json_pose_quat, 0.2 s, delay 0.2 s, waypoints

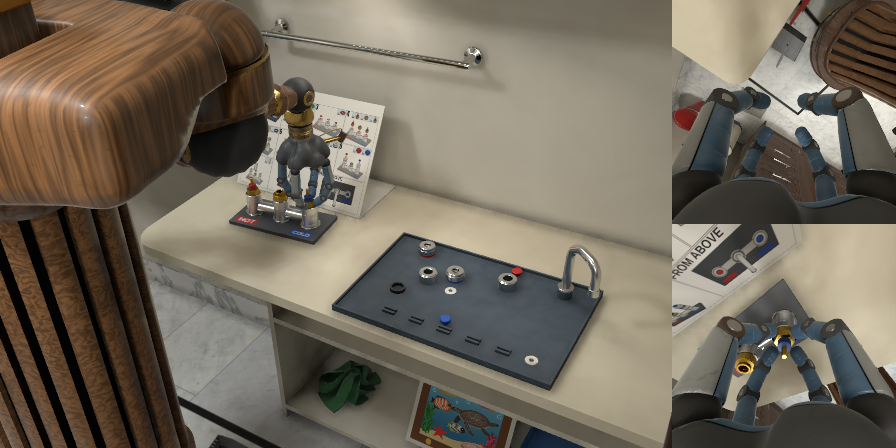R 749 2 95, 0 0 -100, -100 -8 0, 35, tips 0 -28 178, 27 1 178, 1 27 178, -26 0 178. L 436 300 275, 0 0 -100, -26 -96 0, 60, tips 0 40 179, 39 0 179, 0 -40 179, -40 0 179. Base. Camera -692 -786 1067, 75 37 -54, 40 -91 -6
{"right": {"position": [0.749, 0.002, 0.095], "rotation": [0.001, -0.735, 0.678, -0.001], "gripper": 0.035, "thumb": [0.000, -0.028, 0.178], "index": [0.027, 0.001, 0.178], "middle": [0.001, 0.027, 0.178], "ring": [-0.026, 0.000, 0.178]}, "left": {"position": [0.436, 0.300, 0.275], "rotation": [0.001, -0.991, 0.133, -0.001], "gripper": 0.060, "thumb": [0.000, 0.040, 0.179], "index": [0.039, 0.000, 0.179], "middle": [0.000, -0.040, 0.179], "ring": [-0.040, 0.000, 0.179]}, "base": [0.000, 0.000, 0.000]}

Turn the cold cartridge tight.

{"right": {"position": [0.749, 0.000, 0.095], "rotation": [0.000, -0.851, 0.526, -0.001], "gripper": 0.039, "thumb": [0.000, -0.029, 0.179], "index": [0.029, 0.000, 0.179], "middle": [0.000, 0.029, 0.179], "ring": [-0.028, 0.000, 0.178]}, "left": {"position": [0.436, 0.300, 0.276], "index": [0.040, 0.000, 0.178], "middle": [0.000, -0.040, 0.178], "ring": [-0.039, 0.000, 0.178]}}
